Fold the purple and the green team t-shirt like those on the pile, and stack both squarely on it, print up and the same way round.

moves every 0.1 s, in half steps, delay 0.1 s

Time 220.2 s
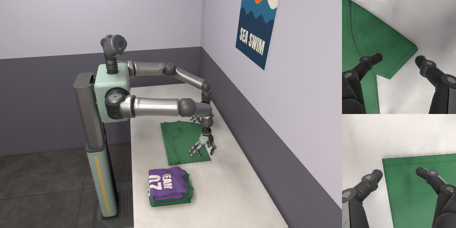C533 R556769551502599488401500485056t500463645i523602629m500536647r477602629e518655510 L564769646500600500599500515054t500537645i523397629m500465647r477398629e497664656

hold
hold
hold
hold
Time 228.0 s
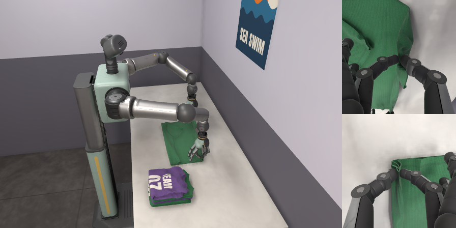C533 R548773550501600495401500486001t500489644i523577645m500508645r477578645e517658501 L537756642501600500599499515000t500511644i523422645m500493645r477422645e484653683

R490496498 L459504494
R490498498 L459508494e492500511
R488500498 L459510494
R488500498 L459512494
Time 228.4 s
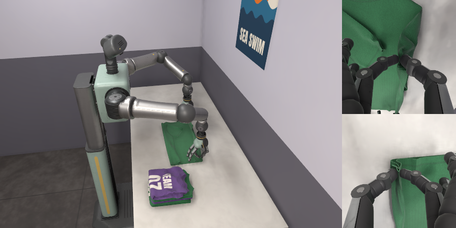C533 R546773550501600495401500485001t500489644i523577645m500508645r477578645e517658500 L528757641500600500599500515000t500511644i523422645m500493645r477422645e482653687

R490500498 L456514492
R490502498 L458516492
R488504498 L463518493
R488504498 L463518493
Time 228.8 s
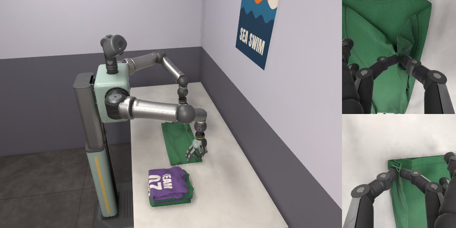C533 R544773549501600495401500485001t500489644i523577645m500508645r477578645e517658499 L520760639500600500599500515000t500511644i523422645m500493645r477422645e479655690

R490502498 L465518495
R490502498 L465520495
R490504500 L467524495
R492504499 L469526495
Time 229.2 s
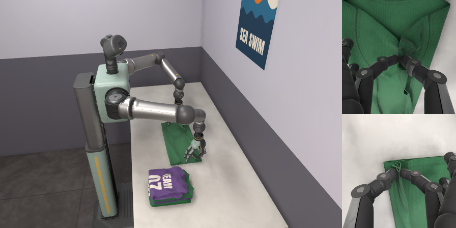C533 R542774549501600495401500485001t500489644i523577645m500508645r477578645e517658499 L512765638500600500599500515000t500511644i523422645m500493645r477422645e477657692

R491504497 L471528496
R491504497 L473528496
R491504497 L477526495
R494502499 L483520496
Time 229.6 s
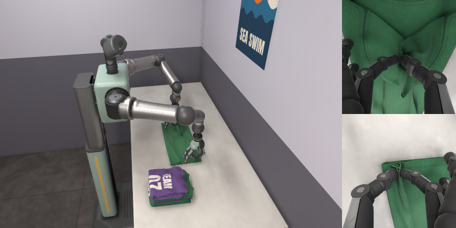C533 R541776549501600495401500485001t500489644i523577645m500508645r477578645e516659498 L506771637500600500599500515000t500511644i523422645m500493645r477422645e476662693

R496502499 L484516498
L488512500
R496500499 L492508499
L496504499e504496497
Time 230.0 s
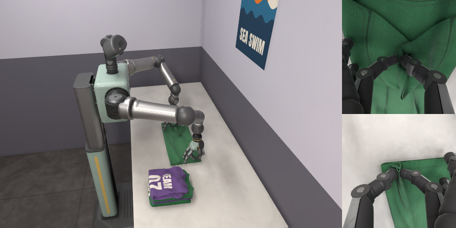C533 R540776549501600495401500485001t500489644i523577645m500508645r477578645e516660498 L504775637500600500599500515000t500511644i523422645m500493645r477422645e476664693

hold
hold
hold
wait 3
L500498498
